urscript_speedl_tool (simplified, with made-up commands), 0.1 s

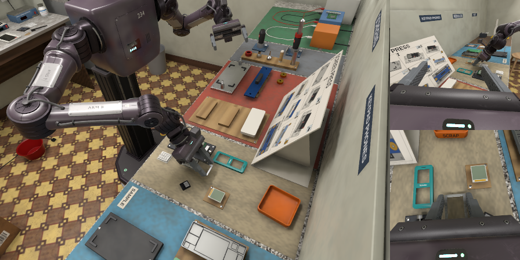R -5 665 455, 56 77 -31, -48 0 -88, 44. L 108 444 871, 6 7 -100, -98 18 -4, 110. Base. Camera 712, -5 73 68, 100 6 0

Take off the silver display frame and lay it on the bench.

right: speedl(in_tool([-0.038, 0.028, 0.078, 0.00, 0.00, 0.00]), a=5)
right: rq_move(176)
left: speedl(in_tool([0.000, 0.000, 0.000, 0.00, 0.00, 0.00]), a=5)
left: rq_move(0)
set_base([0.000, 0.000, 0.00])
